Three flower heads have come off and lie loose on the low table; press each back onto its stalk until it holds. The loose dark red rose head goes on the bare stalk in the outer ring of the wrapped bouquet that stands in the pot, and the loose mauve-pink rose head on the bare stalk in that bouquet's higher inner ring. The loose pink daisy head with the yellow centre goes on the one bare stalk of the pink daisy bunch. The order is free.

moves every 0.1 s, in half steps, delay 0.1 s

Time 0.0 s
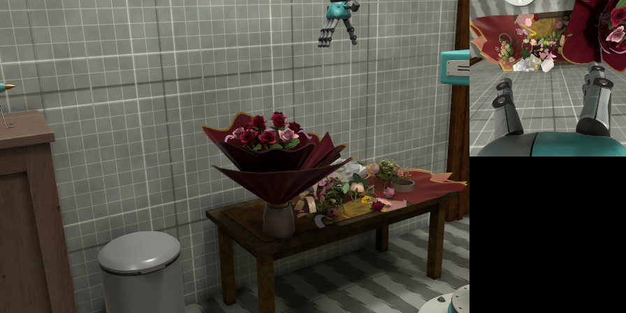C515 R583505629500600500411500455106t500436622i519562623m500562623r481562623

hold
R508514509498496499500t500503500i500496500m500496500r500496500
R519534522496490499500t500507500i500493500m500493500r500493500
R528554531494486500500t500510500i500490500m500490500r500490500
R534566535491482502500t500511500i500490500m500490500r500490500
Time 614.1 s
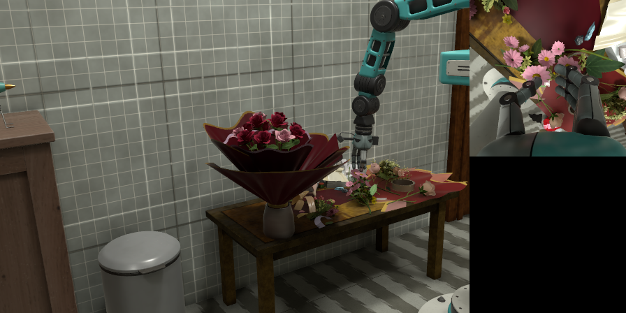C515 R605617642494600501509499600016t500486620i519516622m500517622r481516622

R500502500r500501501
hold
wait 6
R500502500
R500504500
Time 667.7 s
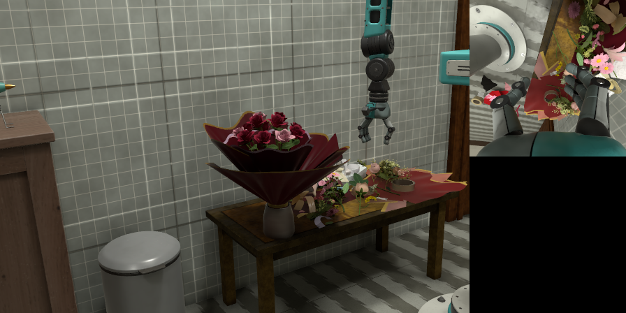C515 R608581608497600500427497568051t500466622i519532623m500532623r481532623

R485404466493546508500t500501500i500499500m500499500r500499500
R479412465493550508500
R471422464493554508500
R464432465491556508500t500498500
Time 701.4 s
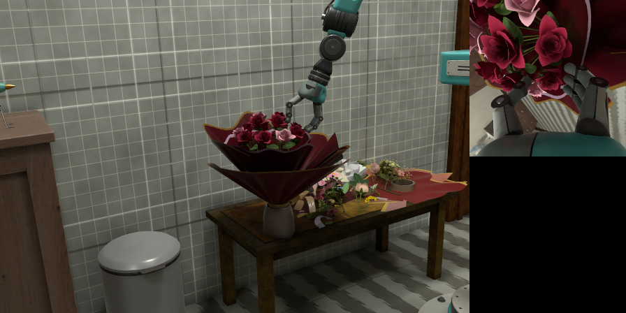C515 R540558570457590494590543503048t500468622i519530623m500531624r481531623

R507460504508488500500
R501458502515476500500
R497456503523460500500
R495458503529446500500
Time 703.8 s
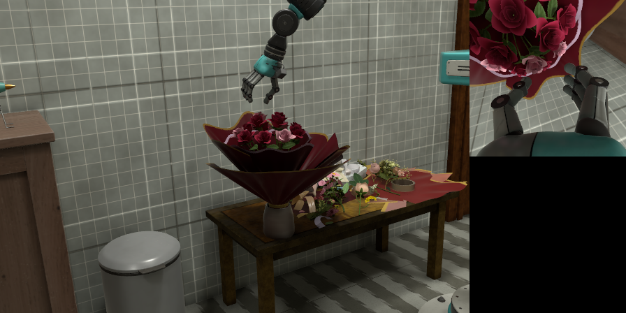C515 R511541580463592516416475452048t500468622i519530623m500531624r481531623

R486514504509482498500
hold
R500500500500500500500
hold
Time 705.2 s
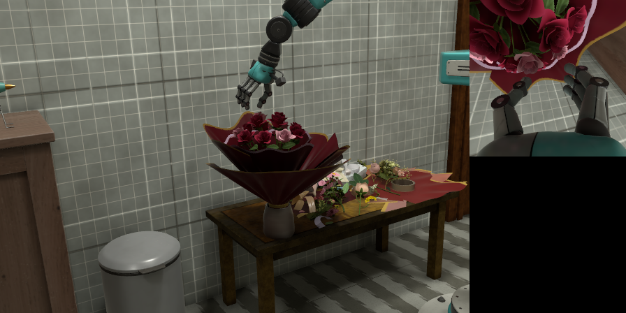C515 R507544580463591517424481438048t500468622i519530623m500531624r481531623

R500510492
R501508498
R500506500
R499506502
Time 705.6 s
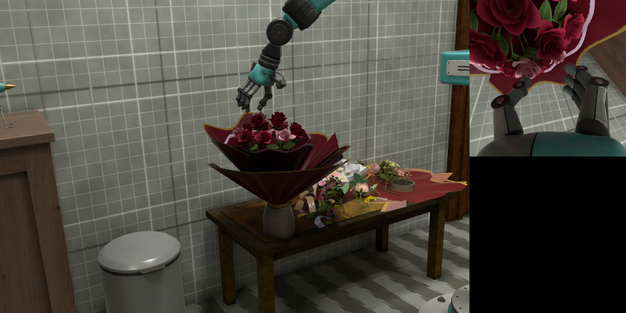C515 R507546579463591517424481438048t500468622i519530623m500531624r481531623

R499506502
R500506500
hold
hold
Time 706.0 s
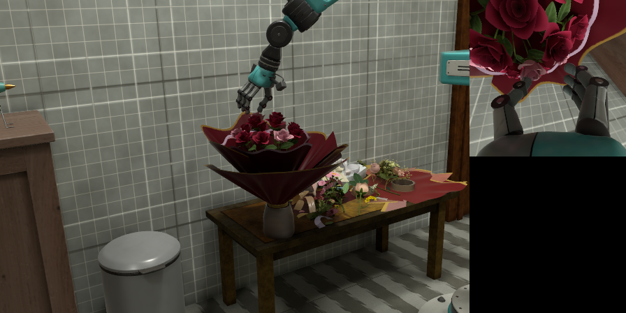C515 R507547579463591517424481438048t500468622i519530623m500531624r481531623

hold
hold
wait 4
R498496499t500497499i500503500m500503499r500503500
R498494499t500493499i500507500m500507499r500507500
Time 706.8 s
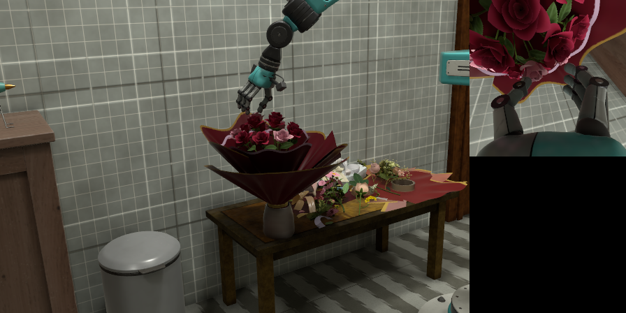C515 R507548579463591517424481438048t500468622i519531623m500531624r481531623

R498492499t500490500i500510500m500510500r500510500
R498490499t500488500i500512500m500511500r500512500
R496490499499500498500t500488500i500512500m500512500r500512500
R494490498497500495500t500487500i500512500m500512500r500512500
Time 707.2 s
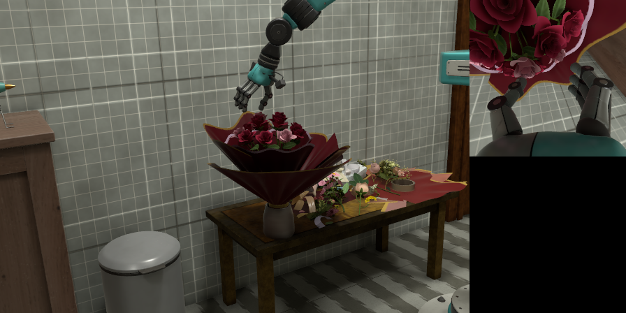C515 R507545578463591517424481438068t500458622i519541623m500541623r481541623

R494492498497498495500t500489500i500512500m500512500r500512500
R493492496497498495500t500491500r500508500
R491494495498500493500
R489496495498500493500
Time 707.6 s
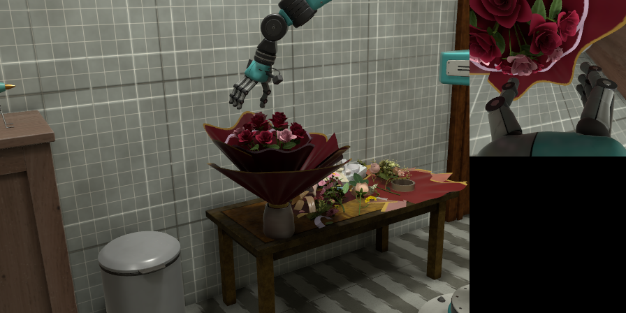C515 R505544578467593515424483438091t500447622i519553623m500553624r481553623

R489498495495498494500
R489498495495498494500
R491500495497500495500
R491500495497500495500
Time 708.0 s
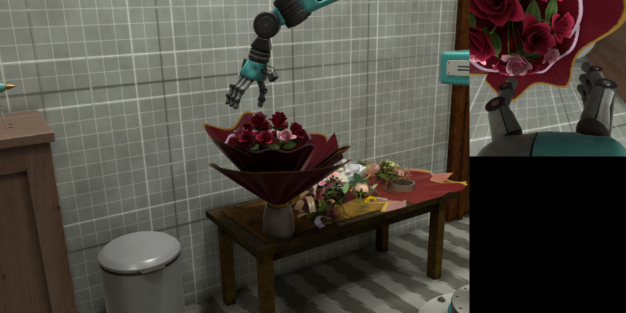C515 R503543576471595512424485437094t500445622i519554623m500554623r481554623

R491502495497498495500
R493502496
R497502497499500498500
hold
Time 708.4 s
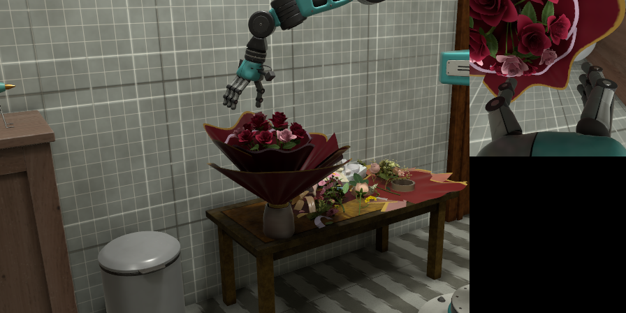C515 R502543575474596510424486437095t500444622i519554623m500554623r481554623

R499500502500500500500
hold
R500500500
hold
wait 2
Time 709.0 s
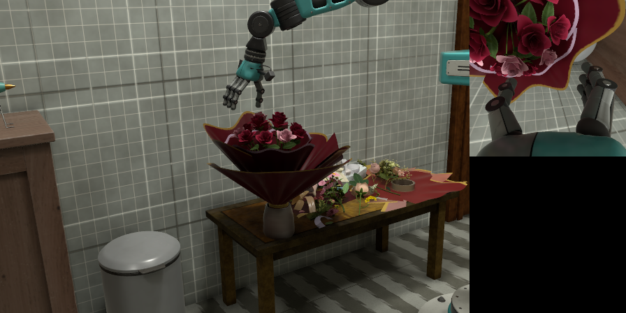C515 R501543575474596510424486437095t500444622i519554623m500554623r481554623

hold
R501502498
R501506498
R501508498
R501508496
R501508496
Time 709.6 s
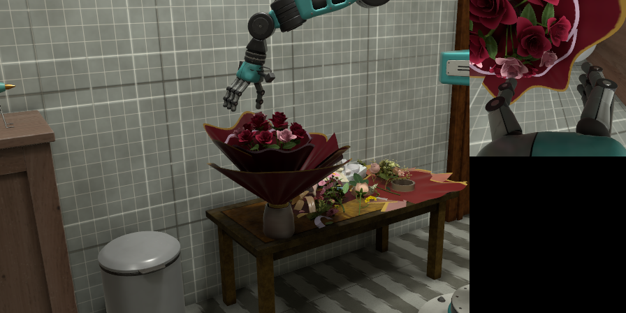C515 R502545575474596510424486437095t500444622i519554623m500554623r481554623

R501508498
R500506500
R500504500
R500504500
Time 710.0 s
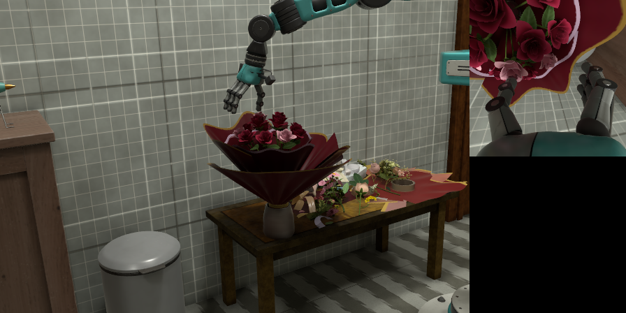C515 R502546575474596510423486437095t500444622i519554623m500554623r481554623

R500506500
hold
hold
hold
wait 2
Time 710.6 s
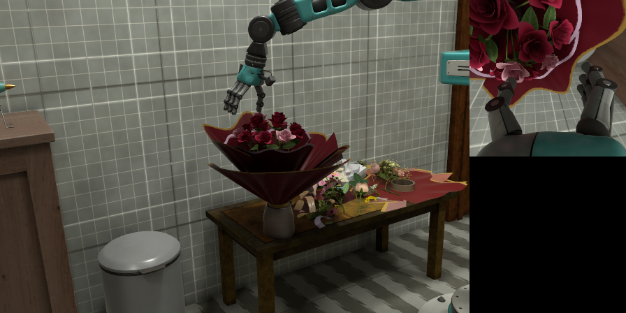C515 R502547575475596511423487437096t500444621i519554623m500554623r481554623

hold
Rt500501501
hold
hold
Rt500502501
hold
hold
Rt500502500
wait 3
R498500499
R498498499
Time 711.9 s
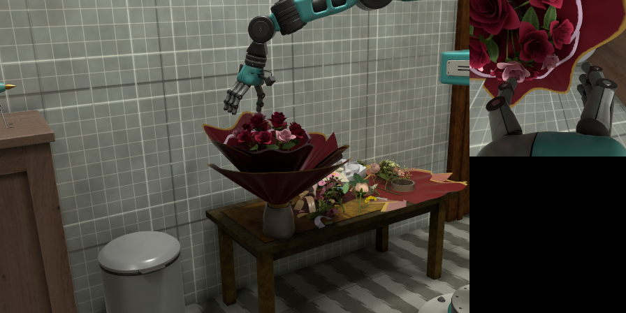C515 R502547575475596511423487437094t500445622i519554623m500554623r481554623

R498496499
R496494499
R495496496t500499500
R495500494t500499500
